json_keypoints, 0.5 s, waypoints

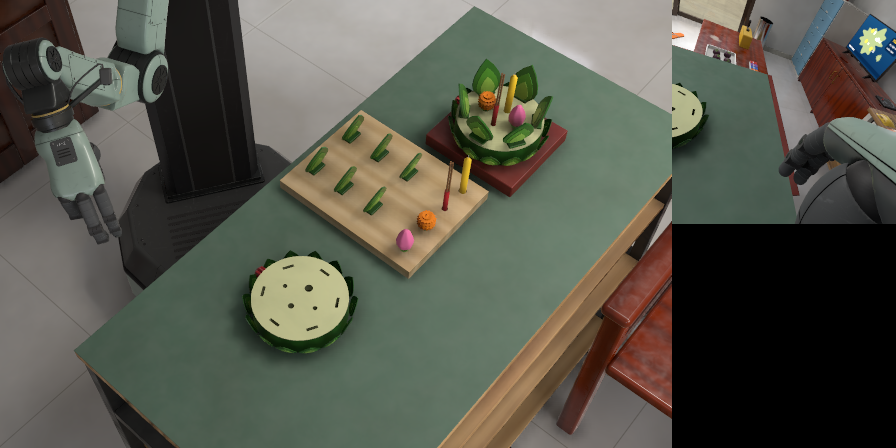R 544 -219 234, -5 10 -99, 100 2 -5, 97, tips 20 -3 149, 30 111 150, 8 115 150, -14 48 80. Base. Camera 1549 -83 1480, -56 15 -81, 27 96 -1
{"arm": {"points": [550.2, -230.9, 352.8, 486.1, -220.1, 236.2, 602.8, -217.3, 230.9], "thumb": [19.7, -2.6, 148.8], "index": [30.2, 111.4, 149.9], "middle": [7.9, 115.3, 149.8], "ring": [-13.6, 48.4, 80.2]}, "base": [0.0, 0.0, 0.000]}

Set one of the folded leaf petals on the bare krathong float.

{"arm": {"points": [609.6, -176.3, 285.6, 546.5, -134.7, 184.6, 622.7, -124.2, 171.4], "thumb": [19.7, 17.7, 148.7], "index": [31.0, 90.7, 150.0], "middle": [7.9, 93.8, 149.8], "ring": [-13.1, 48.7, 80.0]}}
